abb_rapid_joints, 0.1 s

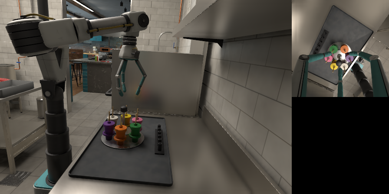R joints 90 57 -75 95 -89 104 37, 513 -272 271, 0 1 -100, -100 -2 0, 69, tips 0 -41 199, 36 20 199, -36 20 199. Torso joints 453. Base. Camera 639 -1027 462, -6 96 -26, 100 8 6
MoveAbsJ [89.6,56.8,-75.4,94.8,-89.2,103.7,36.8], vmax, fine, tool0;
g_MoveTo 69.2;
Set_thumb [0.0,-41.2,199.4];
Set_index [35.6,20.3,199.4];
Set_middle [-35.6,20.2,199.2];
Set_torso [452.6];
Set_base [0.0,0.0,0.0];

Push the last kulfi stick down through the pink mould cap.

MoveAbsJ [90.1,57.3,-75.2,94.8,-89.0,104.5,36.4], vmax, fine, tool0;
g_MoveTo 69.8;
Set_thumb [0.0,-41.4,199.4];
Set_index [35.8,20.4,199.4];
Set_middle [-35.5,20.6,198.9];
